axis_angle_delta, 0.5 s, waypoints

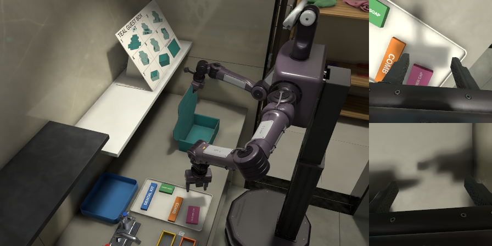R 612 -270 101, 27 3 -96, 2 -100 -3, 110. L 354 373 86, 10 -5 -99, -87 -49 -6, 68. Base. Camera 52 1225 1276, 29 -69 -66, -93 -37 -2

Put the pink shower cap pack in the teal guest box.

right position: 0.0 0.1 0.0; rotation: 0.45 -0.80 -0.40 0.1
left position: -1.7 8.9 -3.0; rotation: 0.22 0.32 -0.92 17.1
base: 0.0 0.0 0.0
